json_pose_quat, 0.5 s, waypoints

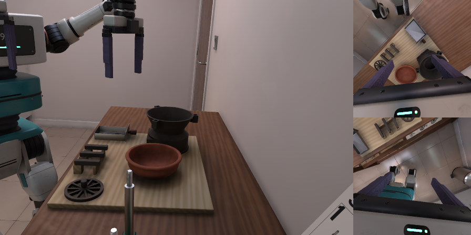R 283 -114 298, 0 0 -100, 0 -100 0, 128. L 462 210 281, 0 0 -100, -2 100 0, 121. Base. Camera 1084 -424 436, -51 79 -32, 83 56 7
{"right": {"position": [0.283, -0.114, 0.298], "rotation": [0.001, -1.000, 0.000, 0.000], "gripper": 0.128}, "left": {"position": [0.462, 0.210, 0.281], "rotation": [0.002, -0.009, 1.000, 0.001], "gripper": 0.121}, "base": [0.000, 0.000, 0.000]}

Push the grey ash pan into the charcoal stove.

{"left": {"position": [0.431, 0.288, 0.096], "rotation": [-0.033, -0.302, 0.953, -0.012], "gripper": 0.044}}
